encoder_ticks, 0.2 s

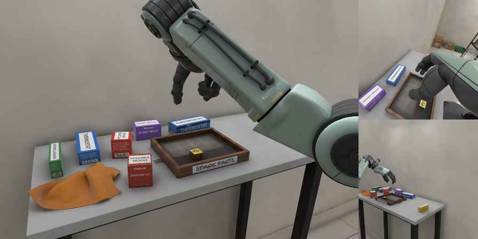R joints -13 18 107 -53 -111 100, 613 -59 167, 42 -17 -89, -25 -97 6, 62, tips 20 16 149, 31 97 150, 8 97 150, -13 48 80. Torso joints 706. Camera 186 427 339, 65 -67 -35, -71 -70 1
1902,2247,3263,1450,783,3184,62,20,16,149,31,97,150,8,97,150,-13,48,80,706

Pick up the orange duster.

1835,2248,3241,1448,794,3225,62,20,15,149,31,96,150,8,97,150,-13,48,79,706
